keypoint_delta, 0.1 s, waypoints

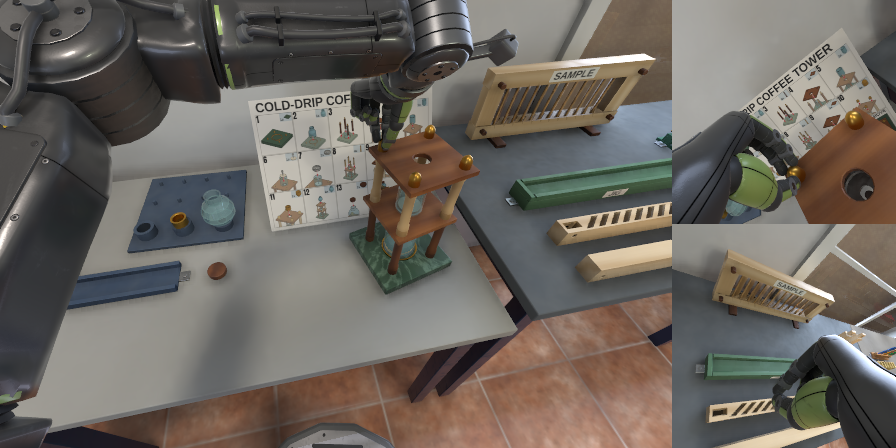R 489 211 410, 0 100 -1, 37 1 93, 0, tips 14 41 123, 18 52 126, 7 44 68, -10 41 61, -22 40 55. L 78 291 448, -2 100 7, 24 7 -97, 7, tips 15 -32 124, 24 -56 125, 6 -53 126, -10 -40 66, -22 -39 59. Base. Camera 1305, 0 75 66, 100 0 0

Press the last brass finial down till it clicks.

R499500500t501504500i500497499m500500500r500499501l500499501 L500519500498499504502501490t503468486i497515493m498517490r500500497l501500497 B499500500
